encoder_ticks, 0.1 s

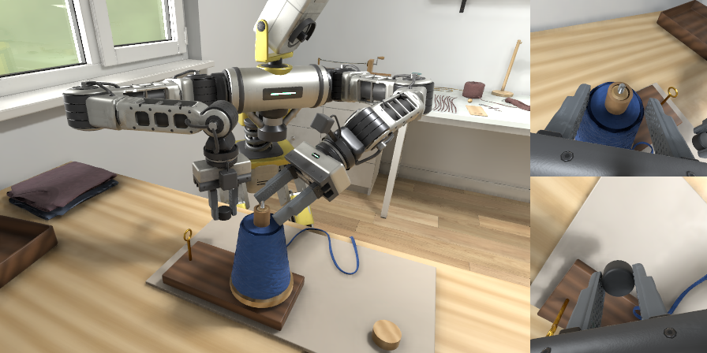R joints 98 61 -94 123 94 -90 53, 365 -229 92, 0 0 -100, -14 99 0, 31. L joints 96 6 -95 65 132 -37 139, 537 -183 202, 12 -85 -51, -99 -13 -1, 60. Torso joints 274. Base. Camera 974 -346 495, -84 29 -46, 32 95 2
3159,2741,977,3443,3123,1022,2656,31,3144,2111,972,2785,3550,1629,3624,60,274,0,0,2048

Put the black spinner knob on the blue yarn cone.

3178,2685,997,3384,3152,997,2581,21,3164,2166,992,2798,3583,1506,3559,54,275,0,0,2048
